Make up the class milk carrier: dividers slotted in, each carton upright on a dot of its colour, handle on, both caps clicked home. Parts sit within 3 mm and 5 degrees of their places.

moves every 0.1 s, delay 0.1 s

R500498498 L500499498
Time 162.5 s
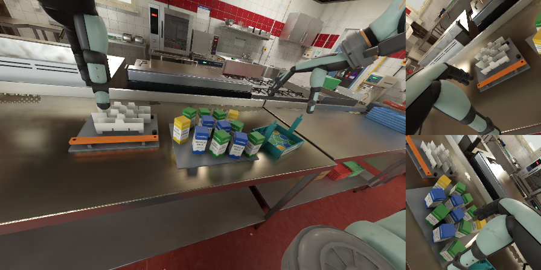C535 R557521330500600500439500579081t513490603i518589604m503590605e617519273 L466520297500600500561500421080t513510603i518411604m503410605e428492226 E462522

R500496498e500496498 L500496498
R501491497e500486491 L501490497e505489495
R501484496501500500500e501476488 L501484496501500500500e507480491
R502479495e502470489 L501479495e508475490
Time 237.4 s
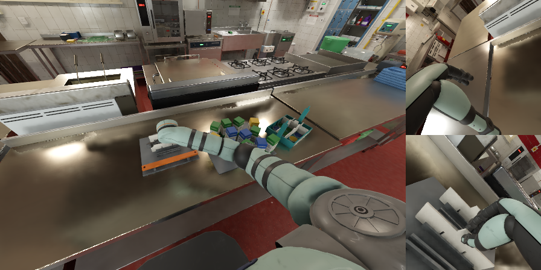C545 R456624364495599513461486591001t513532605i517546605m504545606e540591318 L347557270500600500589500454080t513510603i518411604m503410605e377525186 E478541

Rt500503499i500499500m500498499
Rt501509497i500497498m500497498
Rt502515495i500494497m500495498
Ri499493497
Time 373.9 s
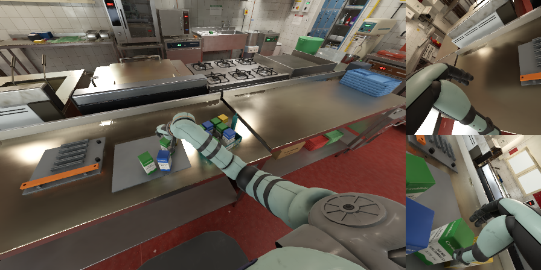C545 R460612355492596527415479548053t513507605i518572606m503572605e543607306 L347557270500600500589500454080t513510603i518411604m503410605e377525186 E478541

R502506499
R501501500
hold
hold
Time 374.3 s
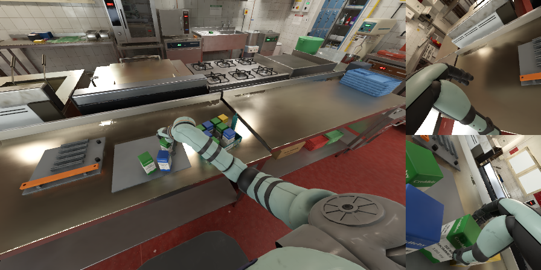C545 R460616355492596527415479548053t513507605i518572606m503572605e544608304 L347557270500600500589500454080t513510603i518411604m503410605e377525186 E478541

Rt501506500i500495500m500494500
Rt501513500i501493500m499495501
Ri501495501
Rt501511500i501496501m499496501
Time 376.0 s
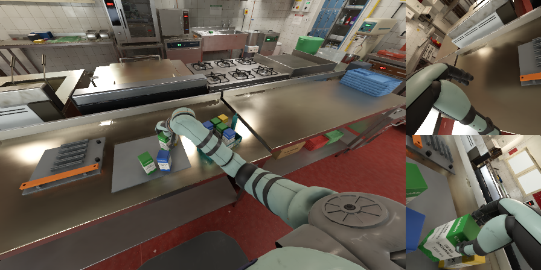C545 R460604355492596526415479548039t513517606i520569607m503569609e542605307 L347557270500600500589500454080t513510603i518411604m503410605e377525185 E478541

R503444500
R511447503501502501500
R522453506501504501500
R536468509501507501500
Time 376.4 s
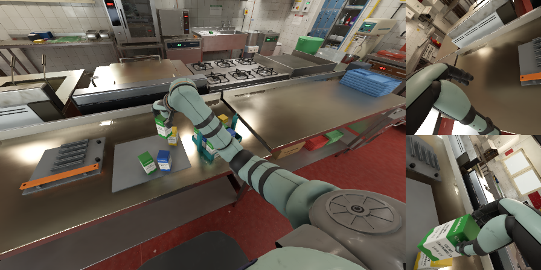C545 R463581356492596527416478550039t513517606i520569607m503569609e536595314 L347557270500600500589500454080t513510603i518411604m503410605e377525186 E478541

R547483513501509501500
R552493515500510500500e525506501
R552498515501511500500
R552499515501511501500
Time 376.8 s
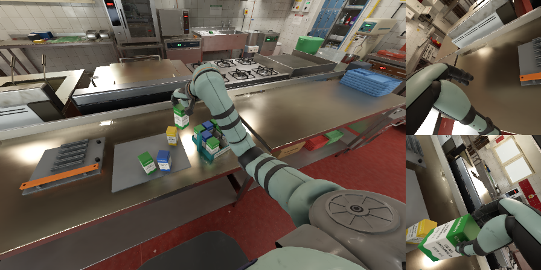C545 R482575362494596529424477560039t513517606i520569607m503569609e544594317 L347557270500600500589500454080t513510603i518411604m503410605e377525185 E478541

R553499515501511501500
R552501515501510500500
R550504514501510500500e526508492
R543515512500509501500e522514486
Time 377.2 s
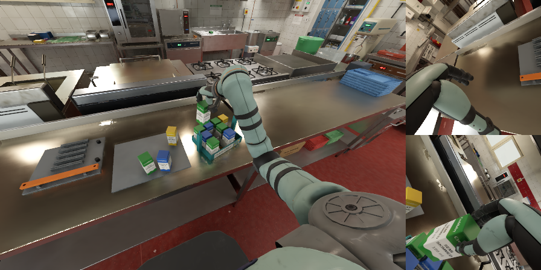C545 R505575370498595531434475571039t513517606i520569607m503569609e558596316 L346557270500600500589500454080t513510603i518411604m503410605e377525185 E478541

R533525509500507500500e520518481
R519526505e513517482
R508521501
R502511499500501500500
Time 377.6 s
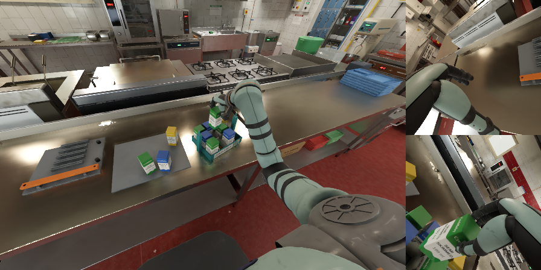C545 R517586374500595531441475576039t513517606i520569607m503569609e566603309 L346557270500600500589500454080t513510603i518411604m503410605e376525186 E478541

hold
hold
hold
R501506499500501499500
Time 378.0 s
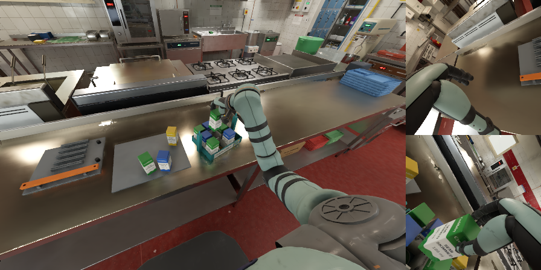C545 R517588374500595531441475577039t513517606i520569607m503569609e567605307 L346557270500600500589500454080t513510603i518411604m503410605e377525186 E478541

R500515499
R500522499500501499500
R501525499
R501522498
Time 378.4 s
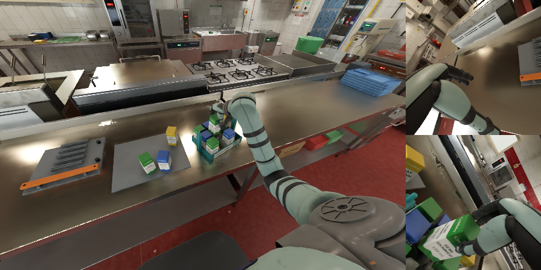C545 R517596374502595531442476578039t513517606i520569607m503569609e567608304 L346557270500600500589500454080t513510603i518411604m503410605e377525186 E478541

R501517498
R501515499
R501515499
R501516499
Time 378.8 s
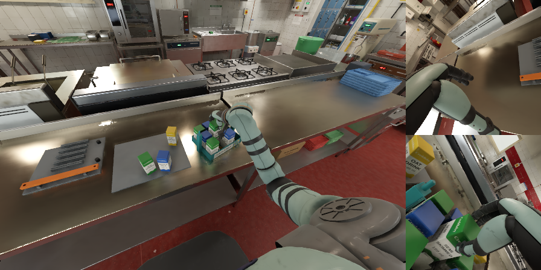C545 R517605374502595531442476578039t513517606i520569607m503569609e569611299 L346557270500600500589500454080t513510603i518411604m503410605e377525186 E478541

R501517499
R501516499
R501514499
R501510499
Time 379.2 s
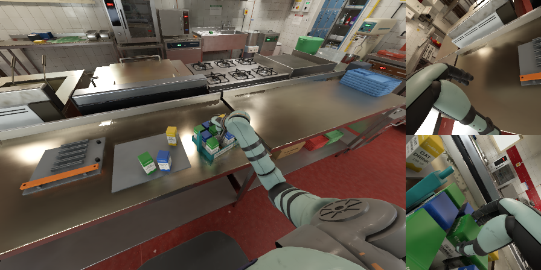C545 R517613374502595531442476578039t513517606i520569607m503569609e571614295 L346557270500600500589500454080t513510603i518411604m503410605e377525186 E478541

R501506499
R501503499
hold
hold
Rt499493499i500499500m500499500
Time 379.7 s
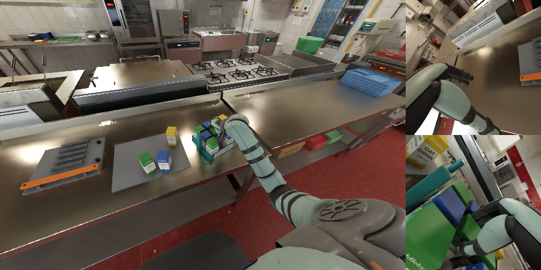C545 R517616374502595531442476578039t513517606i520569607m503569609e571615293 L346557270500600500589500454080t513510603i518411604m503410605e377525186 E478541

Rt499489499i500500501m500499500
Rt499486499i500499500m500499500
Rt499487498i500500499m500501500
Rt500496499i500500499m500501500
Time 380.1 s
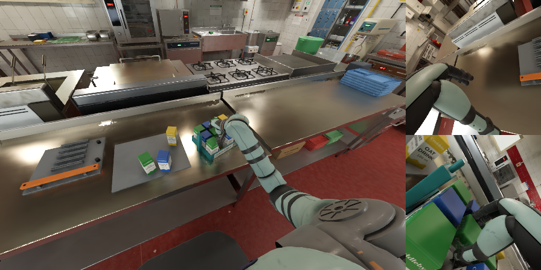C545 R517616374502595531442476578050t512506605i520568607m503569609e571615293 L346557270500600500589500454080t513510603i518411604m503410605e377525186 E478541

Rt500501500m500501500
Rt500504501m500499500
Rm500499500
hold
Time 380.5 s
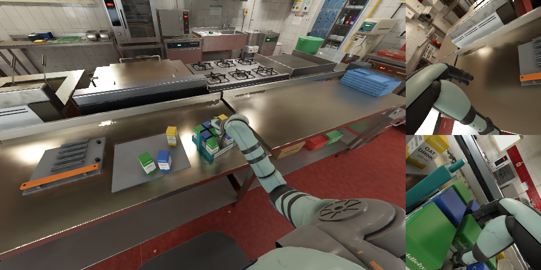C545 R517616374502595531442476578052t511505605i520569607m503570609e571615293 L346557270500600500589500454080t513510603i518411604m503410605e377525186 E478541

hold
R501493500
R502487499
R501485499
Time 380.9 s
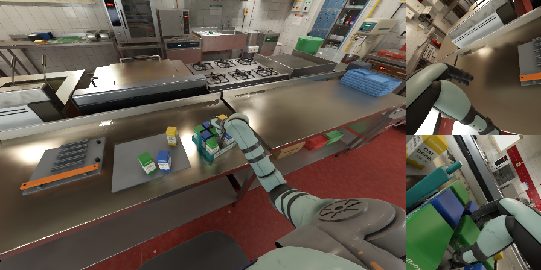C545 R517615374502595531442476578051t511506605i520569607m503569609e571615294 L346557270500600500589500454080t513510603i518411604m503410605e377525186 E478541

R501486499
R501491500t500501500
Rt500504500
R501499499t500505499
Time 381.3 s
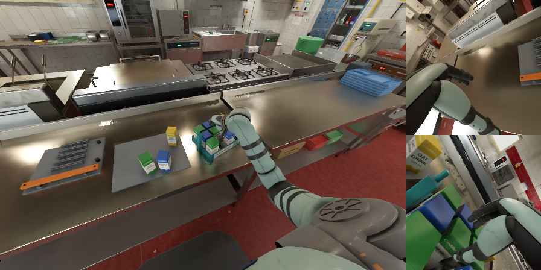C545 R517610374502595531442476578050t512506605i520569607m503569609e571613296 L346557270500600500589500454080t513510603i518411604m503410605e377525186 E478541

hold
R501497499t501498500i498503499m501503497
R500490499t501496500
R498481497500498500500
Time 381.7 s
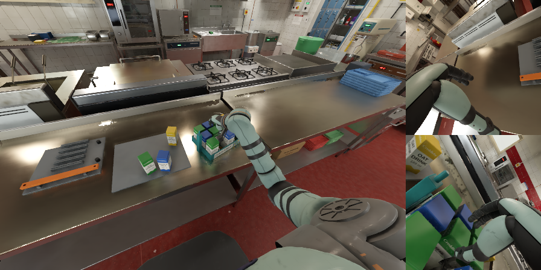C545 R517610374502595531442476578048t512509605i519570606m503570607e570613296 L346557270500600500589500454080t513510603i518411604m503410605e377525186 E478541

R488475490500493500500
R477475483500489500500e488495512
R469483478499486500500e486497509
R465492475499483500500e487499505
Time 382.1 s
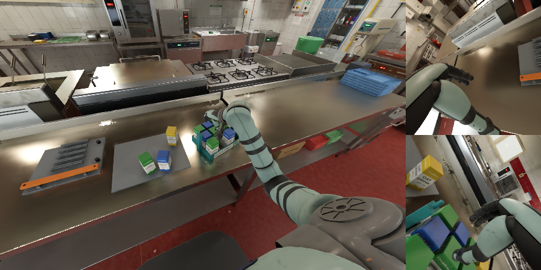C545 R509600368498595531433476570053t512506605i518572606m504572606e567611300 L346557270500600500589500454080t513510603i518411604m503410605e377525186 E478541

R464497474499482500500
R464499473499482500500
R464499474499482500500
R463499474499482500500
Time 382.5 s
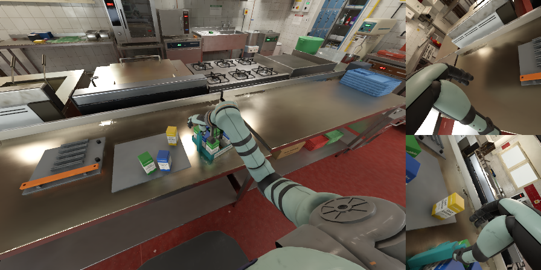C545 R492599357491595529416477550053t513506605i518572606m504572606e562610302 L346557270500600500589500454080t513510603i518411604m503410605e377525186 E478541

R463499474499482500500e481498504
R464499474499482500500e479498503
R463499474499482500500e479497503
R465501474499483500500e479497503
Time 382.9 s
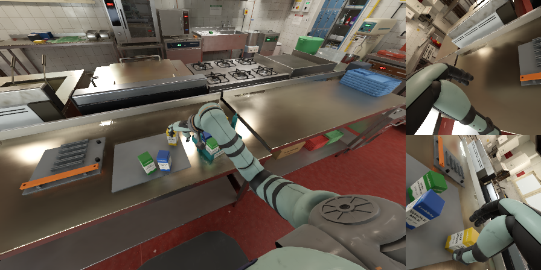C545 R475599345485596524406479525053t513506605i518572606m504572606e554609304 L346557270500600500589500454080t513510603i518411604m503410605e377525186 E478541

R469510477500485500500e482502497
R473519481500487500500e486506492
R485521488499492500500e493507490
R496518495499496501500
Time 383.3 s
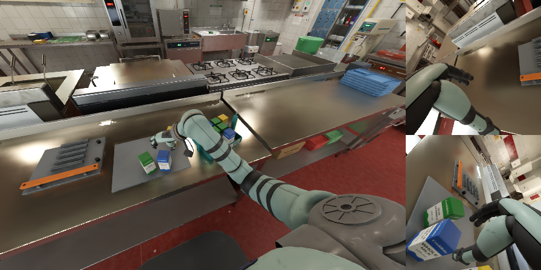C545 R462606335481596520402480504053t513506605i518572606m504572606e547610303 L347557270500600500589500454080t513510603i518411604m503410605e377525186 E478541

R500510498500499501500
hold
hold
hold
R501504500
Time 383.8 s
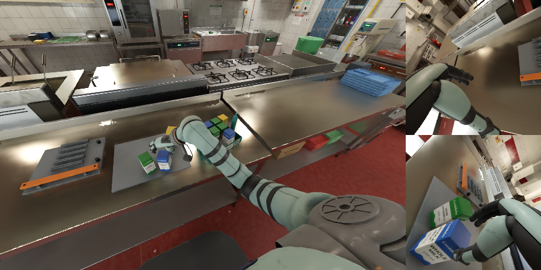C545 R461610335480596519402479503053t513506605i518572606m504572606e546612300 L347557270500600500589500454080t513510603i518411604m503410605e377525186 E478541

R502510500
R502512500
R502511500
R502506499
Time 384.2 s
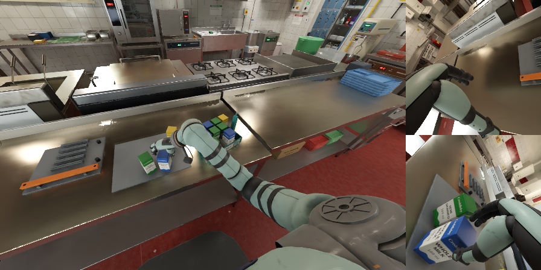C545 R461614335480596519402479503053t513506605i518572606m504572606e547613298 L347557270500600500589500454080t513510603i518411604m503410605e377525186 E478541

R501501499
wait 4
R502498500
hold
hold
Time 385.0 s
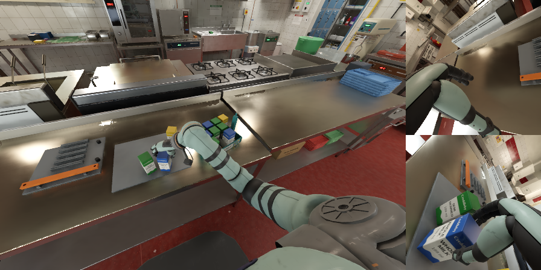C545 R461616335480596519402479503053t513506605i518572606m504572606e548614297 L347557270500600500589500454080t513510603i518411604m503410605e377525186 E478541

Rt501507500i500495500m500494500
Rt501513501i501494501m499495501
hold
Rt501512500i500495501m498496502
Rt501514499i500494500
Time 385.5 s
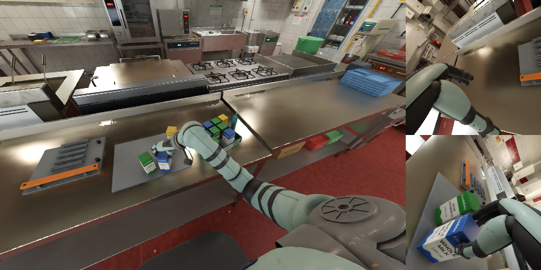C545 R461616335480596519402479503042t513515606i519569606m503569607e548614298 L347557270500600500589500454080t513510603i518411604m503410605e377525186 E478541

R502499500m499495501
Rt500514499m500494500
Ri500493500
Rt499514498
hold
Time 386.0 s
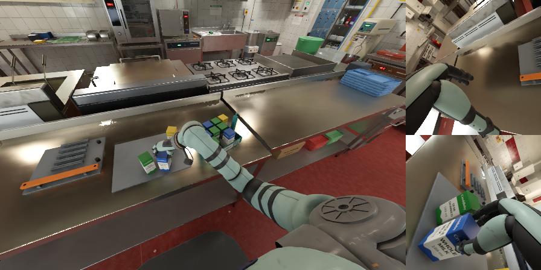C545 R461616335480596519402479503039t514517607i519570607m502569609e548614298 L347557270500600500589500454080t513510603i518411604m503410605e377525186 E478541

hold
R501490500
R501478500
R501463499e492487516
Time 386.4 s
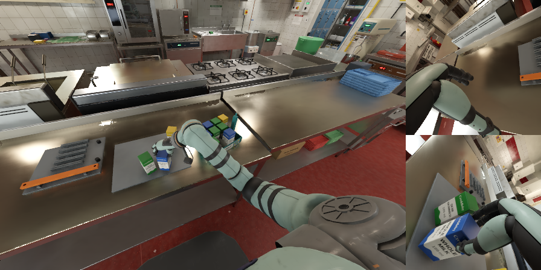C545 R461613335480596519402479503039t513517607i519569607m502570609e548613298 L347557270500600500589500454080t513510603i518411604m503410605e377525186 E478541

R501451498e489481522
R501446498e489474527
R503445500e491470529
R509447505500502500500
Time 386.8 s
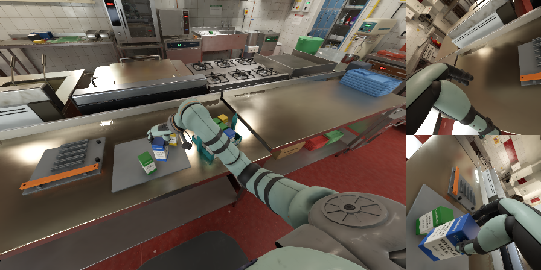C545 R461592335480596519402479503039t513517607i519569607m502570609e544605308 L347557270500600500589500454080t513510603i518411604m503410605e377525186 E478541

R518453511500505501500
R530468518501509501500
R540482525501513501500e524493507
R544492528501514501500e526501500
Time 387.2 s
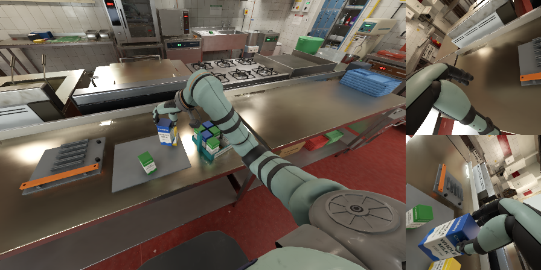C545 R471576342482596522403479513039t513517607i519569607m502570609e547593318 L347557270500600500589500454080t513510603i518411604m503410605e377525186 E478541

R545497529500514501500e528503498
R545499529500515501500e527503497
R544499529501515501500e526503496
R544499529501514501500e524502495
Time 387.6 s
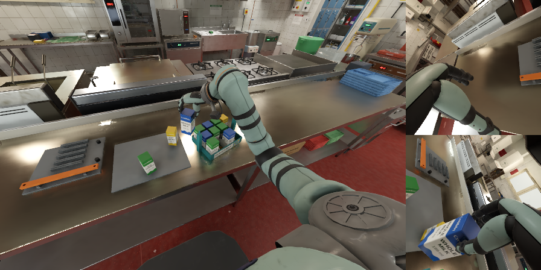C545 R490575355485595526409477534039t513517607i519569607m502570609e559593318 L346557270500600500589500454080t513510603i518411604m503410605e377525185 E478541

R545499529501514500500e521501495
R545498529501515500500e519500495
R545498529501515501500e517500495
R544498528501515501500e514500496
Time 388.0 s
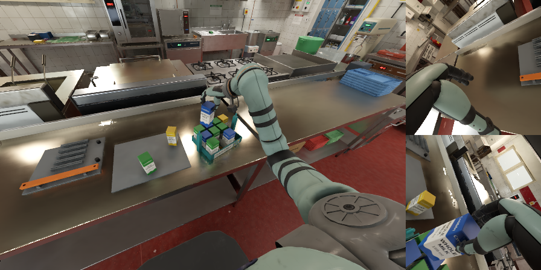C545 R510575369490595530419475553039t513517607i519569607m502570609e569594316 L346557270500600500589500454080t513510603i518411604m503410605e377525185 E478541

R544499528501515500500e512499497
R544500529501514500500e511499497
R542504528501514501500e509500497
R536515523501512500500e506507493
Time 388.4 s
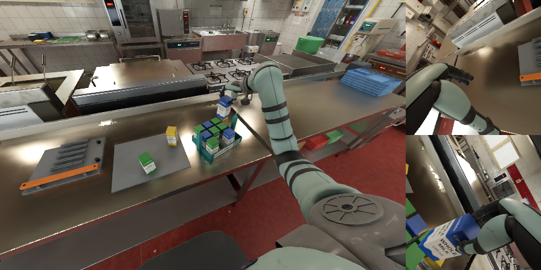C545 R529575383496595532433474569039t513517607i519569607m502570609e575594314 L346557270500600500589500454080t513510603i518411604m503410605e377525185 E478541

R527525517501509500500
R515526509501506500500
R506521503
R501511500
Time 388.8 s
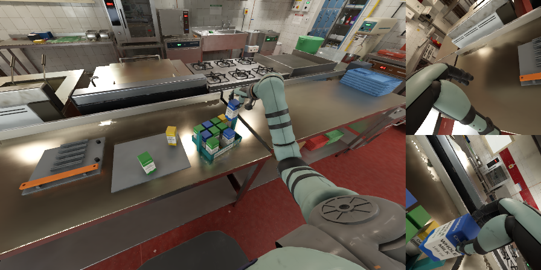C545 R539586389499594533442473577039t513517607i519569607m502570609e577598310 L346557270500600500589500454080t513510603i518411604m503410605e376525185 E478541

hold
R500499498
hold
R500499499
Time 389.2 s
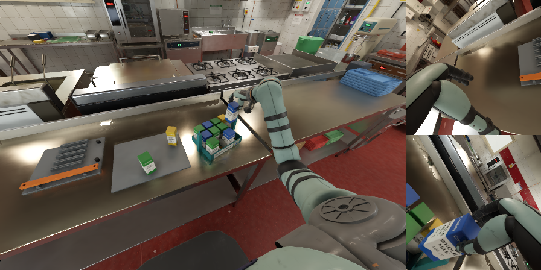C545 R539588389499594533442473577039t513517607i519569607m502570609e578600308 L346557270500600500589500454080t513510603i518411604m503410605e377525185 E478541

R500506499499499500500
R500514498498499499500
R500521498
R500525498
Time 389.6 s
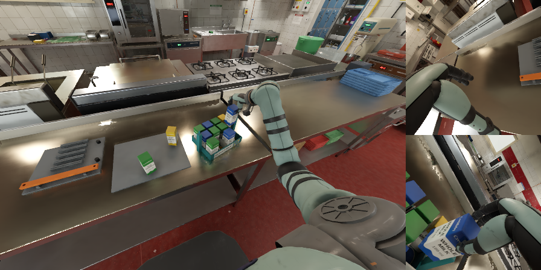C545 R539593389500595531441475577039t513517607i519569607m502570609e578601307 L346557270500600500589500454080t513510603i518411604m503410605e377525185 E478541

R500523498
R500517499e495509492
R500515499
R500515499
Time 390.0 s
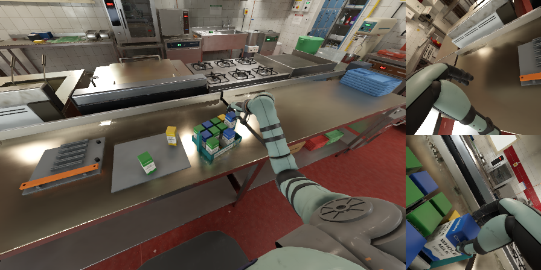C545 R538603389500595531441475577039t513517607i519569607m502570609e577606303 L346557270500600500589500454080t513510603i518411604m503410605e377525186 E478541

R501516499
R502516499
R502516499
R501514499
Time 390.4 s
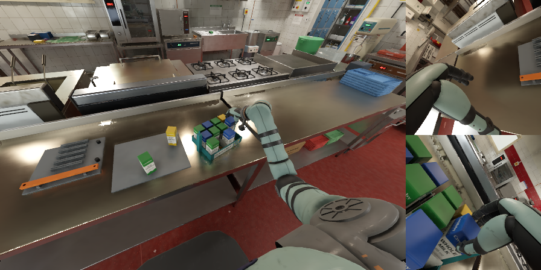C545 R539611389500595531441475577039t513517607i519569607m502570609e577609299 L346557270500600500589500454080t513510603i518411604m503410605e377525186 E478541

R501510499
R501507499
hold
hold
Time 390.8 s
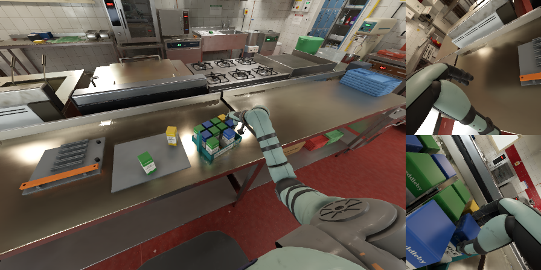C545 R539616389500595531441475577039t512518606i519569607m502570609e576611297 L346557270500600500589500454080t513510603i518411604m503410605e377525186 E478541

Rt499492499i500500501m500499500
Rt499491499i500500501m500499500
Rt500489499i500499500m500501500
R501500499t499489498i500499499m500501500
Rt500495499i500500499m501500500
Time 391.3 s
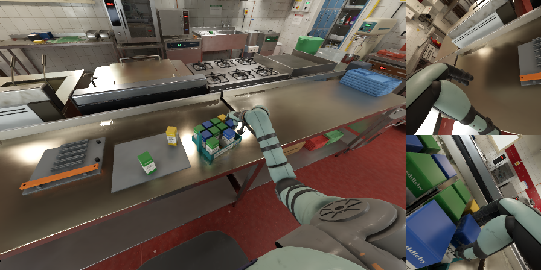C545 R539616389500595531441475577047t511510606i519570608m502570609e576611297 L346557270500600500589500454080t513510603i518411604m503410605e377525186 E478541

Rt500499500m500499500
Rt500502501
hold
hold
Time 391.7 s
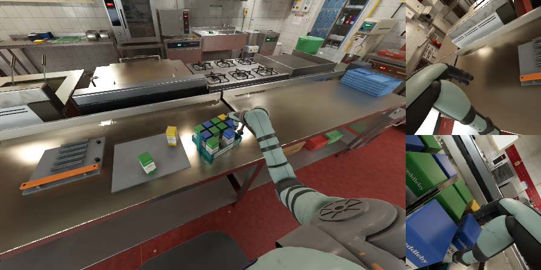C545 R539616389500595531441475577052t511505605i519570607m502570609e576611297 L346557270500600500589500454080t513510603i518411604m503410605e377525186 E478541

Rt500501500
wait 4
R500498499
hold
hold
hold
R501493499
R501487499
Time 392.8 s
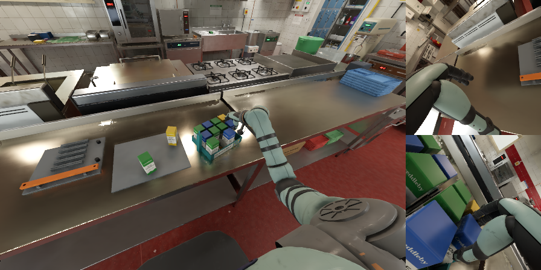C545 R539616389500595531441475577051t511507605i519570607m502570609e576611297 L346557270500600500589500454080t513510603i518411604m503410605e377525186 E478541

R501485499
R501486499
R501491499t500502500
Rt500505499
